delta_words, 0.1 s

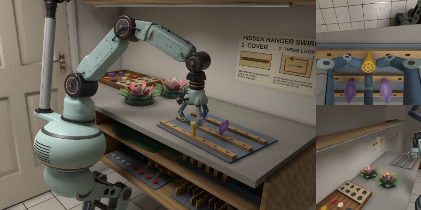R 155 426 1038, 0 100 0, -14 0 99, 35, tips 0 -25 133, 22 13 132, -22 13 133. Base. Camera 499, 1 32 95, 100 -2 0

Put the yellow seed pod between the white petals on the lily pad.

R down 4 close 1t500500500i500500500m500500500 B500500500
